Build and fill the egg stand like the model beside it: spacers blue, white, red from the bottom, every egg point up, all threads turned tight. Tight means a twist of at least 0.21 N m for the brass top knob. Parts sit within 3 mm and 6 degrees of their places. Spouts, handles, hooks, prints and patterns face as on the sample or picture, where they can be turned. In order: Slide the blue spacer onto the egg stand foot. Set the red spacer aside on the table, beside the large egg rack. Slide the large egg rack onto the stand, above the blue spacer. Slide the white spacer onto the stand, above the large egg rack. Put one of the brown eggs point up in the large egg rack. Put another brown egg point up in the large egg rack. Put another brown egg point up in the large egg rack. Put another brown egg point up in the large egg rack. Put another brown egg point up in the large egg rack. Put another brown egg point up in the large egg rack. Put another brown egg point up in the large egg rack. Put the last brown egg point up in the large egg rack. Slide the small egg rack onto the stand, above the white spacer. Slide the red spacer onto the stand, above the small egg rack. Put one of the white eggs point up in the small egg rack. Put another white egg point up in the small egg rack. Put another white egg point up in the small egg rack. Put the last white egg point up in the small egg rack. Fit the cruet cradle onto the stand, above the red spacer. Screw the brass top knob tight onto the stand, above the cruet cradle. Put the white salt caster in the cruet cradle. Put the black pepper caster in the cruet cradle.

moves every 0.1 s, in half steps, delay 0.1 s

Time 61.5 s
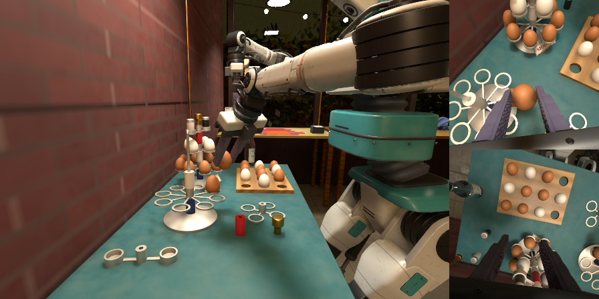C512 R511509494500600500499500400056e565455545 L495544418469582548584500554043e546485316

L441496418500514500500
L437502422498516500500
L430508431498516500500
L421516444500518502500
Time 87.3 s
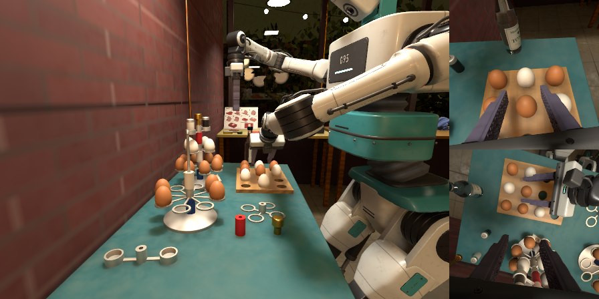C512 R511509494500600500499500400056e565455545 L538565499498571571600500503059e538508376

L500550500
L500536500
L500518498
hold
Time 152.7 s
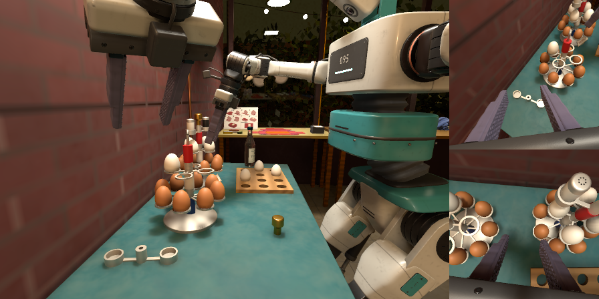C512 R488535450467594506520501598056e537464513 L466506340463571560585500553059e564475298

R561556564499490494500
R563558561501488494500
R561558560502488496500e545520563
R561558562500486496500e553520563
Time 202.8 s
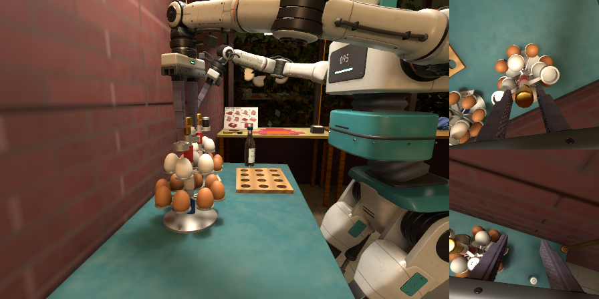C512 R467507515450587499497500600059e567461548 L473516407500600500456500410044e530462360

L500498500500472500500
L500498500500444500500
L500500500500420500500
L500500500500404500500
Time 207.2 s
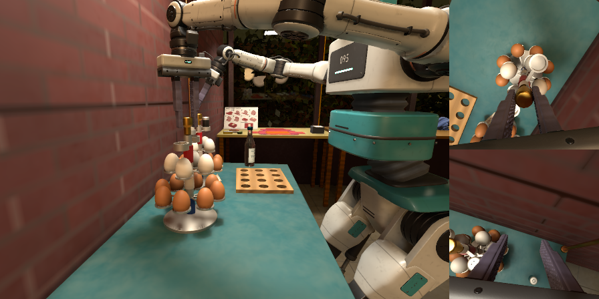C512 R467507515450587499497500600059e567461548 L473516407500600500414500450030e530460360

L500500500500580500500
L500500500500596500500
L500500500500604500500
L500500500500606500500
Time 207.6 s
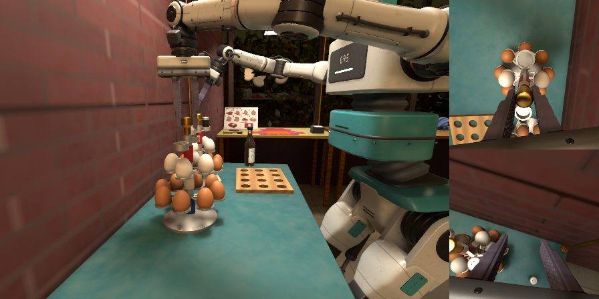C512 R467507515450587499497500600059e567461548 L473516407500600500400500504030e530461360

L500500500500606500500
L500500500500604500500
L498500500500604500500
L498500500500606500500
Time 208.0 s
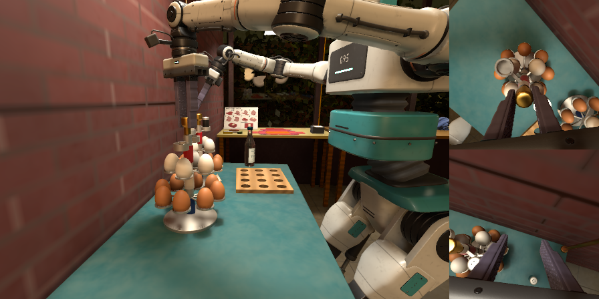C512 R467507515450587499497500600059e567461548 L473516407500600500434500575030e530461360

L498500500500606500500
L498500500500604500500
L498500500502604500500
L498500502502606500500
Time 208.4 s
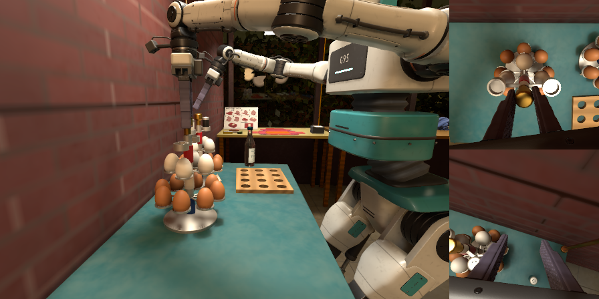C512 R467507515450587499497500600059e567461548 L473516407500600500508500600030e530461360

L498500502502606500500
L498500502502606500500
L498500502502606500500
L498500502502606500500
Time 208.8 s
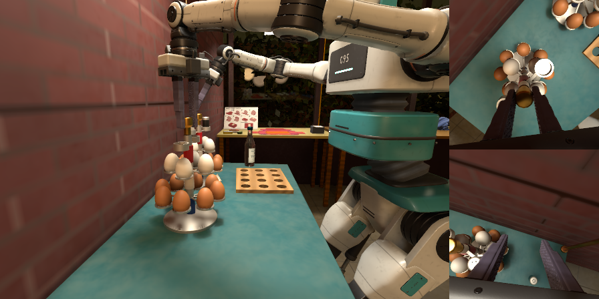C512 R467507515450587499497500600059e567461548 L473516407500600499577500563030e530462360

L500500502502604500500
L500500502502604500500
L500500502500606498500
L500500502500606498500
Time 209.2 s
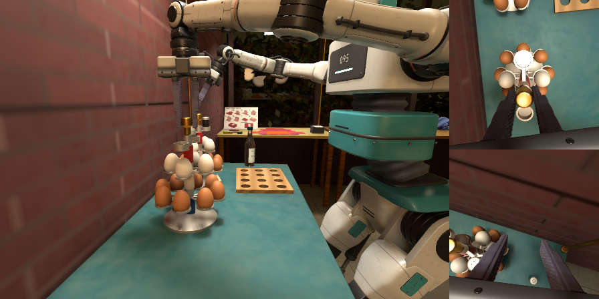C512 R467507515450587499497500600059e567461548 L473516407500600500599500489030e530462359

L500500502500606498500
L500500502500606498500
L500500502500606500500
L500500502500604500500
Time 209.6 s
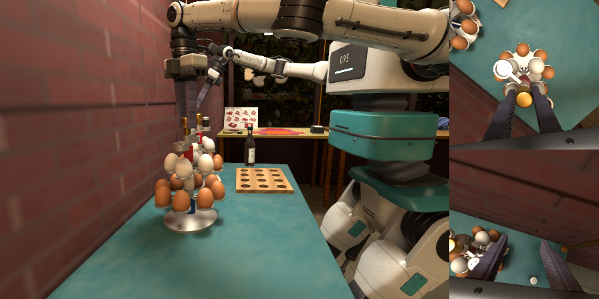C512 R467507515450587499497500600059e567461548 L473516407500600500561500420030e530462360

L500500502500604500500
L500500502500602500500
L500500502500588500500
L500500502500568500500
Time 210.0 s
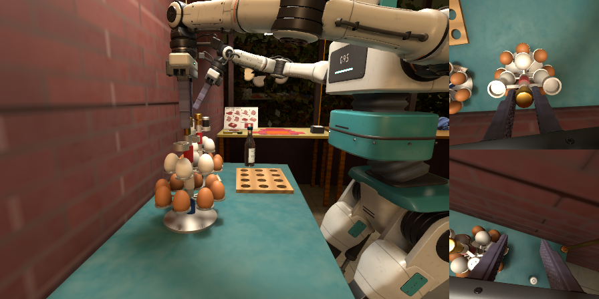C512 R467507515450587499497500600059e567461548 L473516407500600500486500401030e530463360

L500500500500538500500
hold
L500500500500502500500
hold
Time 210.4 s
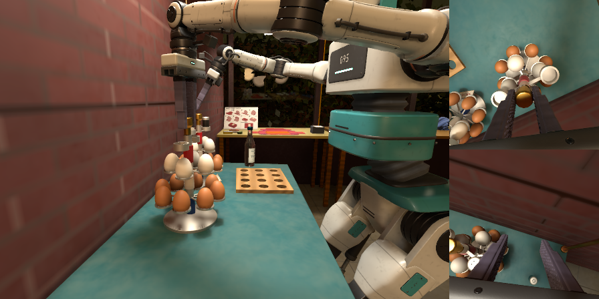C512 R467507515450587499497500600059e567461548 L473516407500600500456500410030e530463360

hold
L500500500500500500513
hold
hold
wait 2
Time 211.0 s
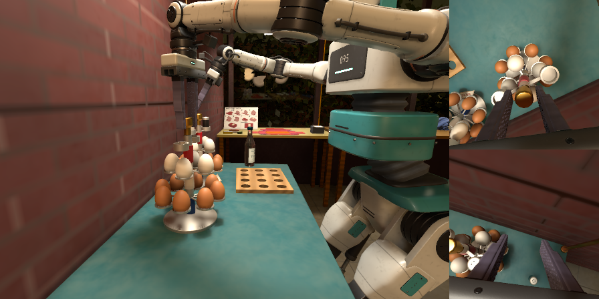C512 R467507515450587499497500600059e567461548 L473516407500600500455500411043e530463360

L500500500
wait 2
L500500500500472500500
L500500500500444500500
L500500500500420500500
L500500500500404500500
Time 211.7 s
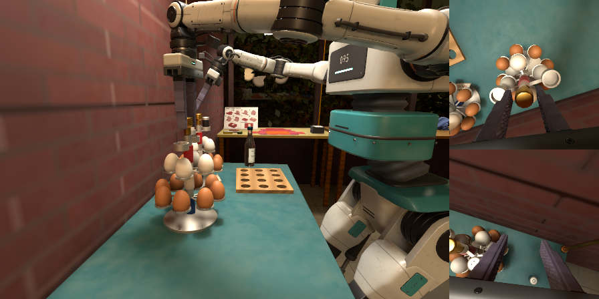C512 R467507515450587499497500600059e567461548 L473516407500600500475500403043e530463360

L500500500500396500500
L500500500500394500500
L500500500500394500500
L500500500500396500500
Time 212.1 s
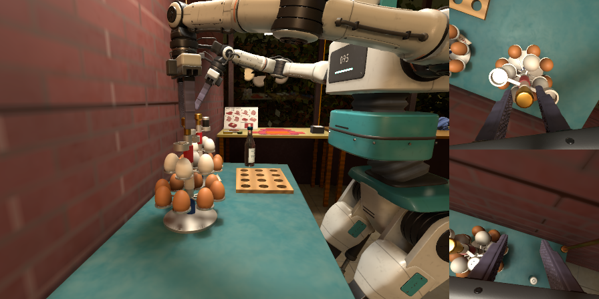C512 R467507515450587499497500600059e567461548 L473516407500600500549500413043e530462360

L500500500500396500500
L500500500500394500500
L500500500500394500500
L500500500500396500500
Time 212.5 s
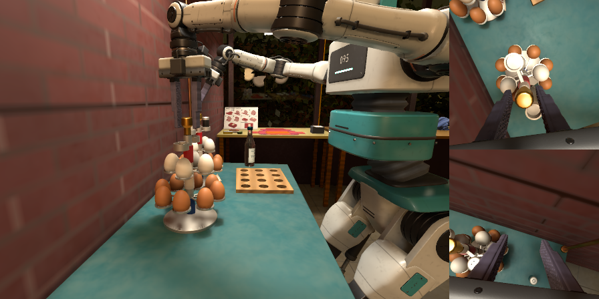C512 R467507515450587499497500600059e567461548 L473516407500600500597500474043e530462360

L500500500500396500500
L500500500500394500500
L500500500500394500500
L500500500500394500500
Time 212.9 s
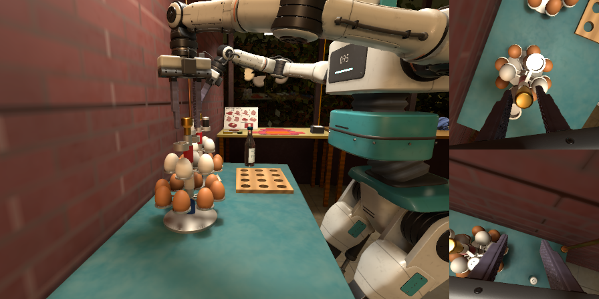C512 R467507515450587499497500600059e567461548 L473516407500600500586500552043e530462360

L500500500500396500500
L500500500500396500500
L500500500500394500500
L500500500500394500500
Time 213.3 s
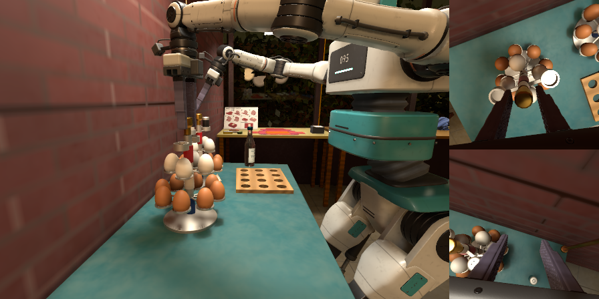C512 R467507515450587499497500600059e567461548 L473516407501600500523500597043e530462360

L500500500500394500500
L500500500498396500500
L500500500498396500500
L500500500500394500500
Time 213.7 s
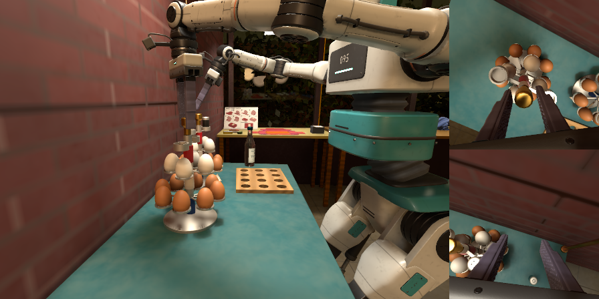C512 R467507515450587499497500600059e567461548 L473516407500600500445500584043e530461360

L500500500500394500500
L500500500500396500500
L500500500500396500500
L500500500500398500500
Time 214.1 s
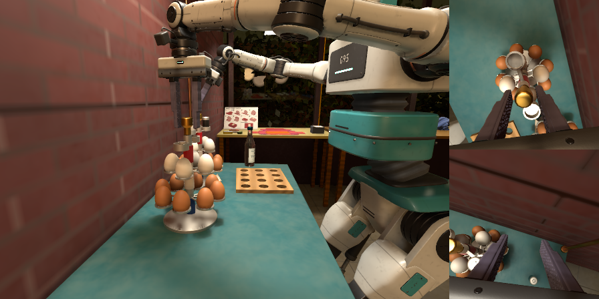C512 R467507515450587499497500600059e567461548 L473516407500600500402500519043e530461360

L500500500500412500500
L500500500500432500500
L500500500500462500500
hold
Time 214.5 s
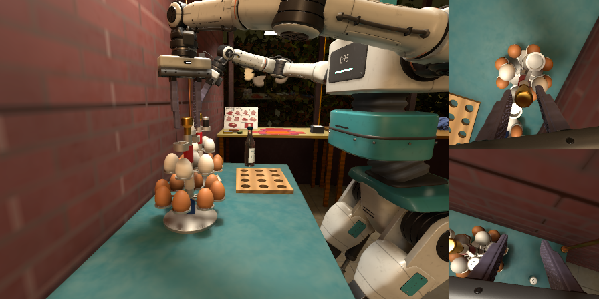C512 R467507515450587499497500600059e567461548 L473516407500600500411500455043e530461359

hold
L500500500500500500482
hold
hold
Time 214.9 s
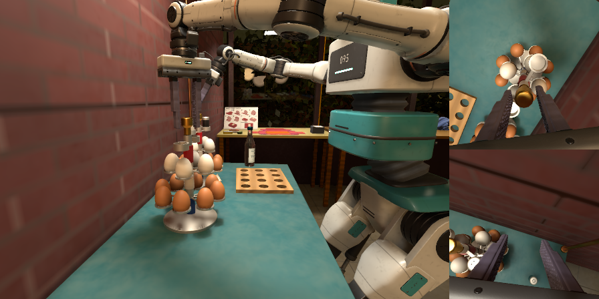C512 R467507515450587499497500600059e567461548 L473516407500600500414500450043e530461359

hold
hold
hold
L500500500500528500500
L500500500500558500500
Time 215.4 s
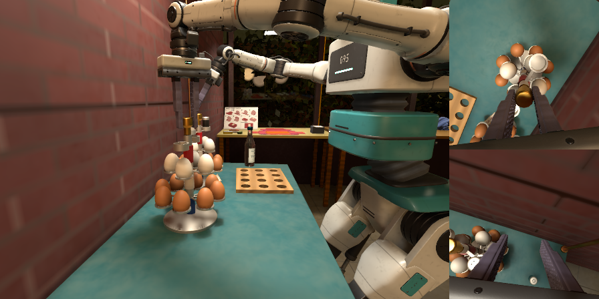C512 R467507515450587499497500600059e567461548 L473516407500600500412500452030e530461359

L500500500500580500500
L500500500500596500500
L500500500500604500500
L500500500500604500500
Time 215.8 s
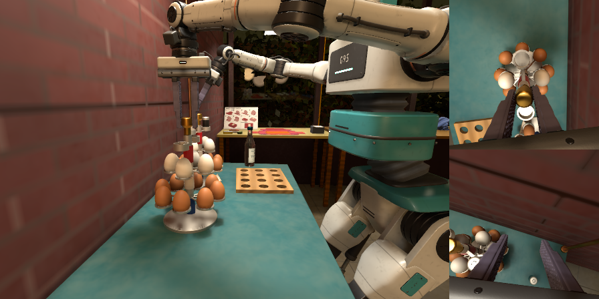C512 R467507515450587499497500600059e567461548 L473516407500600500401500515030e530461359

L500500500500604500500
L498500500500606500500
L498500500500606500500
L498500500500606500500
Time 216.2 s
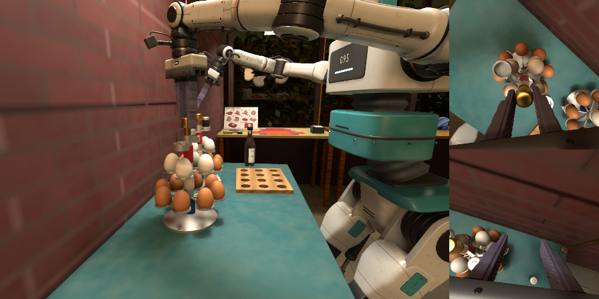C512 R467507515450587499497500600059e567461548 L473516407500600500442500582030e530461359

L498500500500606500500
L498500500500604500500
L498500500500604500500
L498500502500606502500
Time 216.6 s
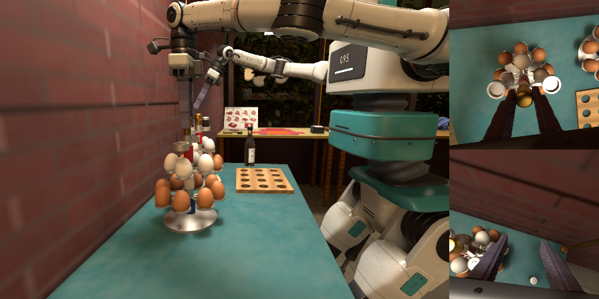C512 R467507515450587499497500600059e567461548 L473516407501600500518500598030e530462360

L498500502500606502500
L498500502500606500500
L498500502500606500500
L498500502500606500500
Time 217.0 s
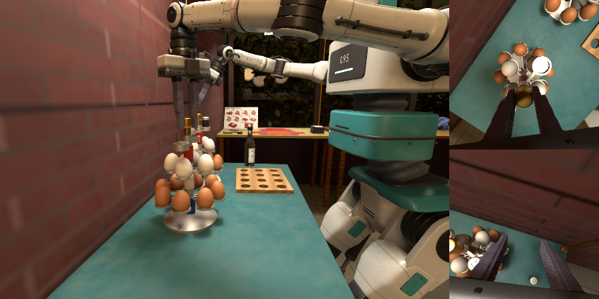C512 R467507515450587499497500600059e567461548 L473517407500600500584500555030e530462360

L498500502502604500500
L498500502502604500500
L500500502502606500500
L500500504500606500500
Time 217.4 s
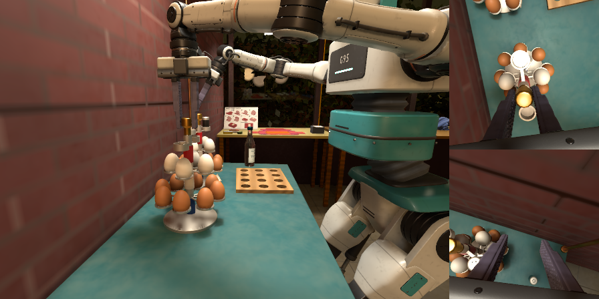C512 R467507515450587499497500600059e567461548 L473517407500600500598500478030e530462360

L500500504500606500500
L500500502500606500500
L500500502500606500500
L500500502500606498500
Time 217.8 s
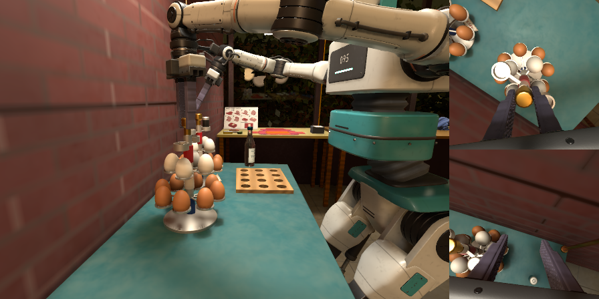C512 R467507515450587499497500600059e567461548 L473517407500600500552500415030e530463360

L502500502500606498500
L502500502500602500500
L502500502500588500500
L502500502500568500500
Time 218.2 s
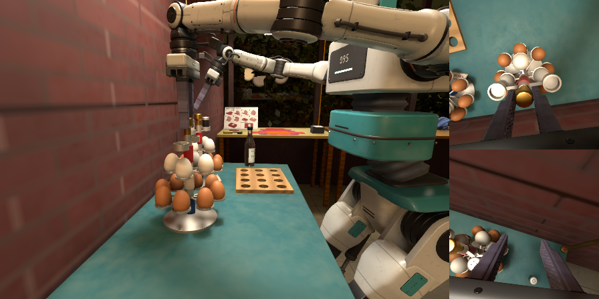C512 R467507515450587499497500600059e567461548 L473517407500600500477500403030e530463360

L502500500500538500500
hold
hold
L502500500500500498513
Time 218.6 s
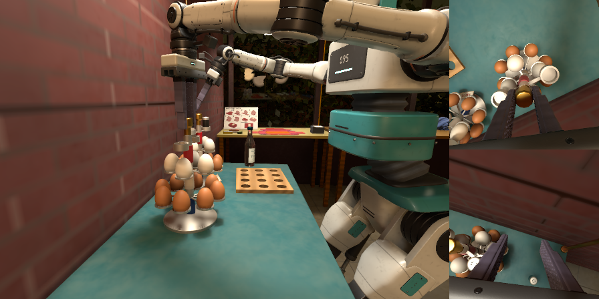C512 R467507515450587499497500600059e567461548 L473517407500600500454500411030e530463359

hold
hold
L500500500
hold
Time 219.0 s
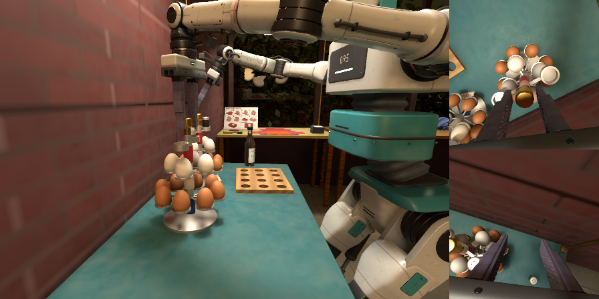C512 R467507515450587499497500600059e567461548 L473517407500600500454500411043e530463360

hold
hold
L500500500500472500500
L500500500500442500500
L500500500500420502500
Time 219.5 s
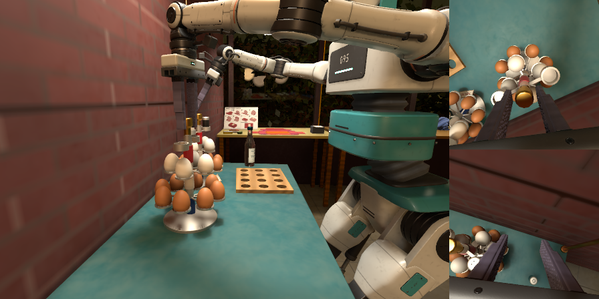C512 R467507515450587499497500600059e567461548 L473517407501600500462500407043e530463360

L500500500500404500500
L500500500500396500500
L500500500500396500500
L500498498500396500500
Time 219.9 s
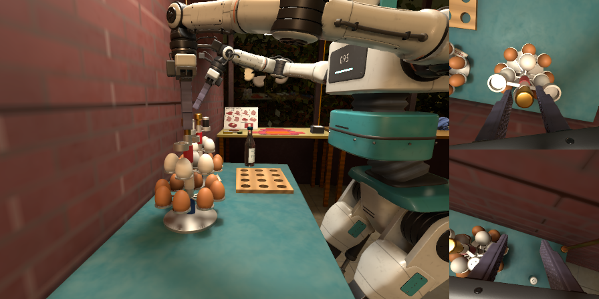C512 R467507515450587499497500600059e567461548 L473517407500600500530500405043e530463360

L500500500500394500500
L500500500500394500500
L500500500500394500500
L500500500500394500500
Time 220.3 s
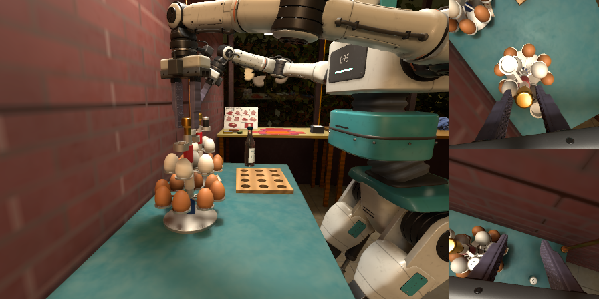C512 R467507515450587499497500600059e567461548 L473517407500600500589500455043e530462360

L500500500500396500500
L500500500500396500500
L500500500500394500500
L500500500500394500500
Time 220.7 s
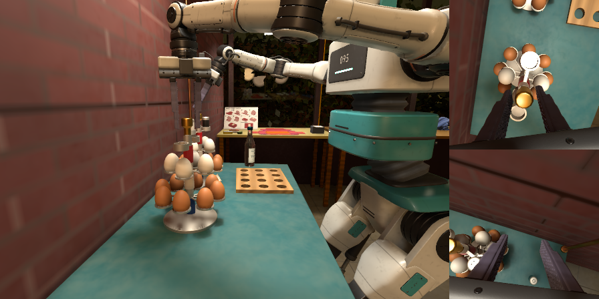C512 R467507515450587499497500600059e567461548 L473517407500600500594500533043e530462360

L500500500500396500500
L500500500500396500500
L500500500500394500500
L500500500500394500500
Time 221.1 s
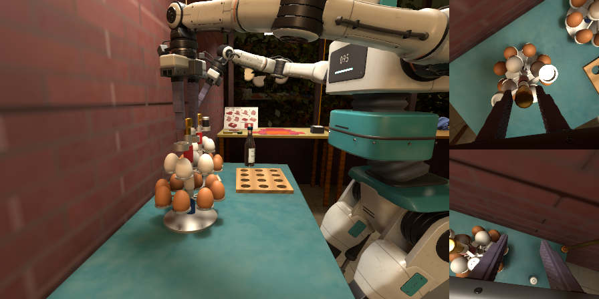C512 R467507515450587499497500600059e567461548 L473517407500600500542500591043e530462360

L500500502500396500500
L500500502498396500500
L500500500498394500500
L500500500500394500500
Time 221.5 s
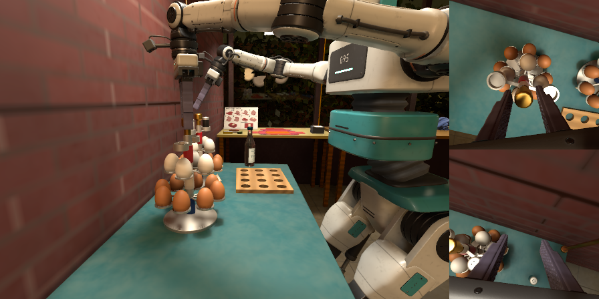C512 R467507515450587499497500600059e567461548 L473517407500600500464500593043e530462360

L500500498500394500500
L500500498500396500500
L500500500500396500500
L500500500500394500500
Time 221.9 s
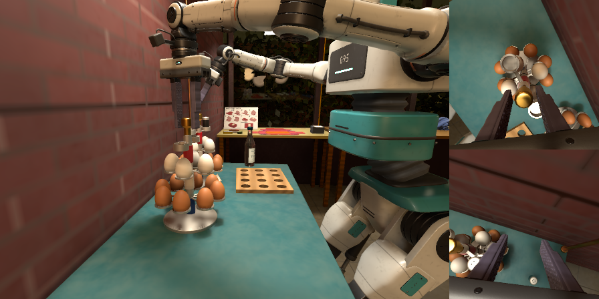C512 R467507515450587499497500600059e567461548 L473517407500600500408500539043e530461359

L500500500500398500500
L500500500500412500500
L500500500500432500500
L500500500500462500500
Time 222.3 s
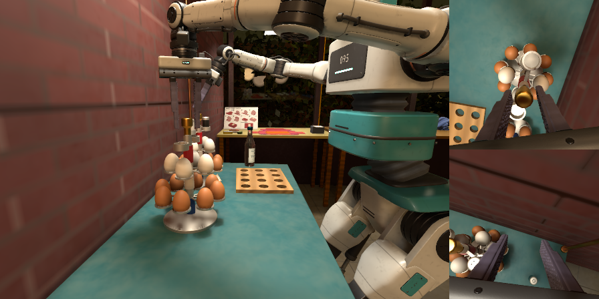C512 R467507515450587499497500600059e567461548 L473517407500600500406500466043e530461359

hold
hold
L500500500500502500482
hold
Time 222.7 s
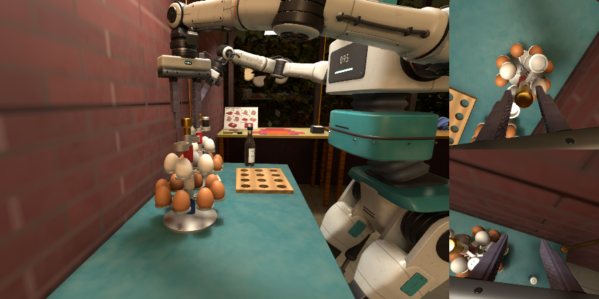C512 R467507515450587499497500600059e567461548 L473517407500600500413500450043e530461359

hold
L500500500
hold
hold
L500500500500524500500
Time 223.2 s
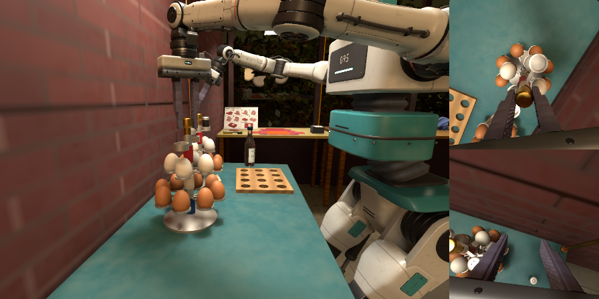C512 R467507515450587499497500600059e567461548 L473517407500600500413500451030e530461359

L500502500500550500500
L500502500500570500500
L500504500500586500500
L500506500500594500500
